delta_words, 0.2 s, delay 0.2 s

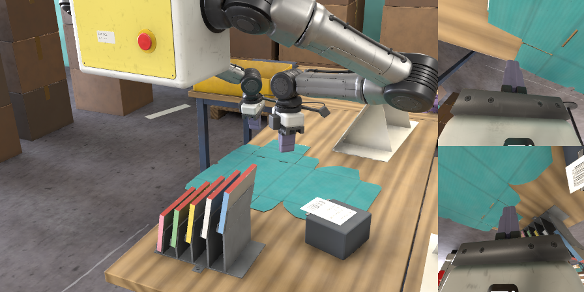R 165 526 1195, -2 100 -6, 31 -5 -95, 0. L 107 617 1599, 9 98 17, -41 19 -89, 0. Base. Camera 1535, -1 40 92, 100 3 0

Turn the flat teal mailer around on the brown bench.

R left 64 down 70 near 41 tipaway 1 cw 12 L right 7 down 46 away 6 tipaway 1 cw 8 open 1
